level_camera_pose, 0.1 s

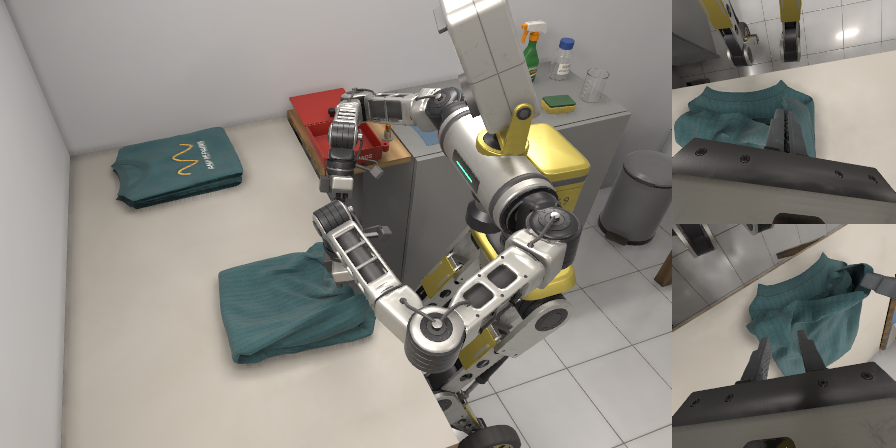R -6 853 922, -8 88 -47, 12 -46 -88, 38. L 41 863 737, 25 97 5, -5 7 -100, 3. Base. Camera 1748, -1 68 73, 100 1 0
R498713480492588453512454412038 L510716434525597505495507400003 B500500500

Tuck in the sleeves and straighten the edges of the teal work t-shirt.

R499714481496588452513453413038 L509713435523597507494508401006
